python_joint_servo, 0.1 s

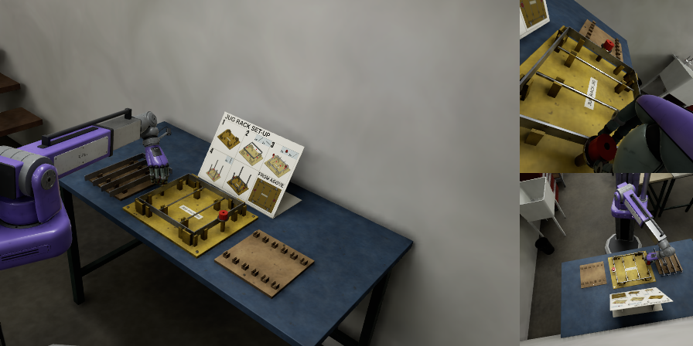R joints -41 80 167 -29 -103 128, 552 312 75, 1 1 -100, 4 -100 -1, 22, tips 10 30 121, 22 67 123, 4 67 123, -13 63 120, -28 64 108. Torso joints 698. Base. Camera -6 -1280 1105, 46 73 -50, 87 -49 9
arm.servo_j([-0.718, 1.401, 0.167, -0.501, -1.803, 2.240])
arm.gripper.move(0.022)
arm.move_thumb(0.010, 0.030, 0.121)
arm.move_index(0.022, 0.067, 0.123)
arm.move_middle(0.004, 0.067, 0.123)
arm.move_ring(-0.013, 0.063, 0.120)
arm.move_little(-0.028, 0.064, 0.108)
torso.move(0.698)
base.move(0.000, 0.000, 0.000)

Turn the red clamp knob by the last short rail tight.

arm.servo_j([-0.722, 1.400, 0.163, -0.525, -1.776, 2.187])
arm.gripper.move(0.007)
arm.move_thumb(0.025, 0.054, 0.111)
arm.move_index(0.020, 0.054, 0.119)
arm.move_middle(0.005, 0.057, 0.120)
arm.move_little(-0.028, 0.064, 0.107)
base.move(0.000, 0.000, -0.001)
